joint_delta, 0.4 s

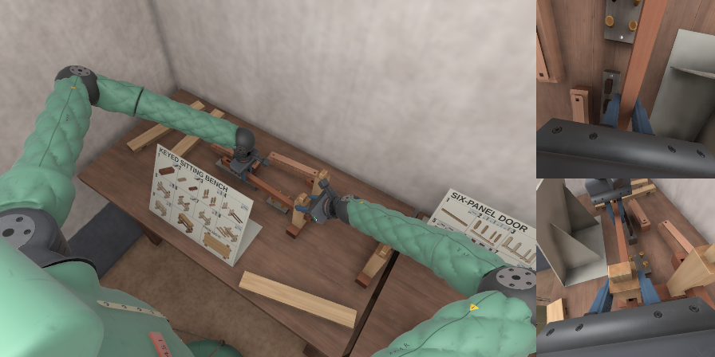R joints 96 21 -133 97 -1 18 77, 712 100 185, -10 76 -64, 99 12 -1, 40. L joints 77 59 -106 107 74 -66 -31, 680 356 119, 0 0 -100, -99 -12 0, 20. Torso joints 873. Base. Camera 234 -222 1193, 38 40 -83, 71 -70 -1

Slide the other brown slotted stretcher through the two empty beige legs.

R501499499500500500501490 L491443515502490483558480 B500500500
